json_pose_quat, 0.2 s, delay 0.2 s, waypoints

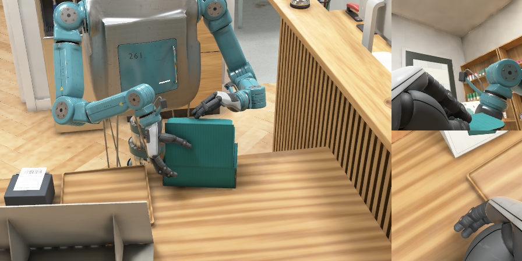R 508 9 920, 21 78 -59, 47 -61 -64, 80, tips 15 -1 125, 21 94 126, 4 95 126. L 410 92 1011, 7 -91 -41, -58 30 -76, 0, tips 14 -42 124, 22 -51 126, 4 -53 125. Base. Camera 1937 -327 1913, -83 22 -52, 27 96 -1
{"right": {"position": [0.508, 0.009, 0.920], "rotation": [0.405, -0.875, -0.173, -0.203], "gripper": 0.080, "thumb": [0.015, -0.001, 0.125], "index": [0.021, 0.094, 0.126], "middle": [0.004, 0.095, 0.126]}, "left": {"position": [0.410, 0.092, 1.011], "rotation": [0.136, 0.272, -0.796, 0.524], "gripper": 0.000, "thumb": [0.014, -0.042, 0.124], "index": [0.022, -0.051, 0.126], "middle": [0.004, -0.053, 0.125]}, "base": [0.000, 0.000, 0.000]}

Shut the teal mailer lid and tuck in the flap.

{"right": {"position": [0.501, 0.043, 0.912], "rotation": [0.404, -0.875, -0.175, -0.202], "gripper": 0.081}, "left": {"position": [0.389, 0.099, 0.988], "rotation": [0.129, 0.277, -0.791, 0.529], "thumb": [0.016, -0.050, 0.121], "index": [0.020, -0.045, 0.123], "middle": [0.004, -0.051, 0.124]}}
